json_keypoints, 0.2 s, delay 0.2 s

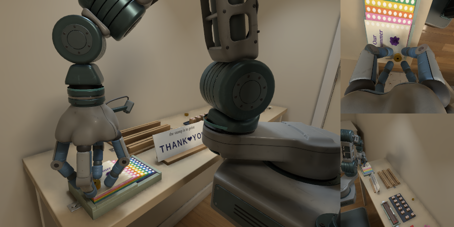R 299 375 863, 0 0 -100, -87 49 0, 36, tips 0 -28 158, 28 0 158, 0 27 158, -28 0 157. Base. Camera -45 471 1106, 74 -61 -29, -63 -77 4
{"arm": {"points": [299.3, 374.5, 983.0, 323.3, 361.0, 862.9, 274.8, 388.6, 863.1], "thumb": [0.0, -27.5, 157.6], "index": [27.8, 0.0, 157.7], "middle": [0.0, 27.3, 157.5], "ring": [-27.7, 0.0, 157.4]}, "base": [0.0, 0.0, 0.000]}

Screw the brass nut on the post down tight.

{"arm": {"points": [298.2, 374.9, 981.4, 323.3, 385.0, 861.4, 272.7, 364.5, 861.5], "thumb": [0.0, -25.2, 157.6], "index": [24.8, 0.0, 157.7], "middle": [0.0, 25.0, 157.6], "ring": [-25.3, 0.0, 157.4]}}
